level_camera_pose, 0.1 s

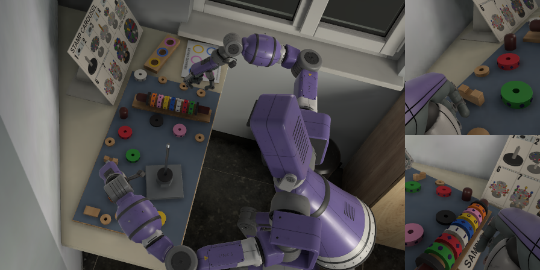R 154 1447 1111, 0 94 -34, -100 0 0, 26, tips 16 18 107, 16 75 108, 6 44 74, -10 40 66. L -112 1506 752, 25 94 23, 67 0 -74, 27, tips 16 -18 107, 16 -75 108, 6 -44 74, -10 -40 66. Base. Camera 1539, 10 84 53, 99 -12 0
R539862528500594466400500500026t500500500i500500500m500500500r500500500 L472876438525594523567500426027t500500500i500500500m500500500r500500500 B500500500

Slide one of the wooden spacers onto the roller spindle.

R542868537501594466400500497027r500500501 L472877438525594523567500426027t500500501i500501500
